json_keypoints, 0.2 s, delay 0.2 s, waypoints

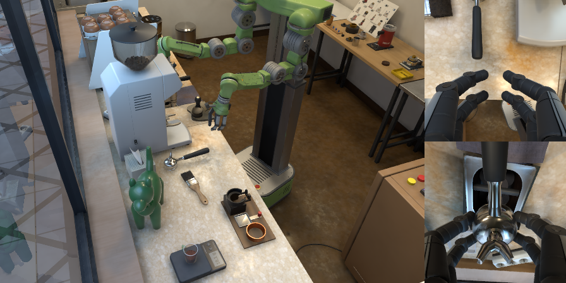R 569 -382 121, 25 -6 -97, 18 98 -1, 54, tips 20 -35 146, 18 35 146, -18 34 146, -18 -35 146. L 594 151 147, 24 -9 -97, -34 -94 1, 21, tips 18 19 146, 18 -18 147, -18 -18 147, -18 18 147. Base. Camera 1581 1239 1321, -50 -56 -66, -76 65 2
{"right": {"points": [539.2, -375.3, 237.0, 562.2, -418.6, 121.4, 575.8, -345.7, 120.6], "thumb": [20.1, -35.3, 145.9], "index": [18.4, 34.9, 146.4], "middle": [-18.4, 33.7, 146.3], "ring": [-18.4, -35.0, 145.8]}, "left": {"points": [564.5, 162.7, 262.5, 586.8, 132.2, 146.9, 600.8, 170.5, 146.6], "thumb": [18.4, 18.6, 146.5], "index": [18.4, -18.2, 146.8], "middle": [-18.4, -18.2, 146.8], "ring": [-18.4, 18.2, 146.8]}, "base": [0.0, 0.0, 0.000]}

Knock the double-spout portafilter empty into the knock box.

{"right": {"points": [541.0, -377.2, 238.4, 563.9, -412.6, 122.2, 574.8, -354.1, 121.7], "thumb": [18.5, -3.5, 135.5], "index": [18.4, -10.0, 127.7], "middle": [-18.4, -10.5, 127.7], "ring": [-18.4, 9.9, 128.2]}, "left": {"points": [564.0, 162.8, 262.7, 586.4, 132.4, 147.0, 600.4, 170.7, 146.8], "thumb": [18.4, 18.9, 146.0], "index": [18.4, -19.0, 146.3], "middle": [-18.4, -19.0, 146.3], "ring": [-18.4, 19.0, 146.3]}, "base": [0.0, 0.4, 0.000]}
